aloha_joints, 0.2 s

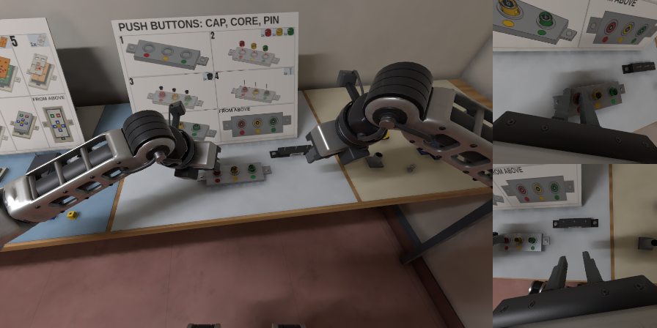R joints 51 46 -54 124 -127 92 44, 434 -150 98, 39 14 -91, 34 -94 0, 30. L joints 41 37 -57 115 -139 77 52, 458 84 32, 43 -29 -85, -23 -95 20, 18. Torso joints 379. Base. Head 0 50. Camera 116 0 445, 64 0 -77, 0 -100 0
[0.724, 0.637, -0.989, 2.002, -2.433, 1.336, 0.902, 0.16, 0.896, 0.799, -0.951, 2.167, -2.212, 1.597, 0.770, 0.27, 0.379, 0.000, 0.000, 0.000, 0.000, 0.872]

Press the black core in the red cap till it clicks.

[0.766, 0.619, -0.980, 2.009, -2.402, 1.403, 0.908, 0.16, 0.899, 0.799, -0.949, 2.168, -2.210, 1.600, 0.770, 0.27, 0.378, 0.000, 0.000, 0.000, 0.000, 0.872]
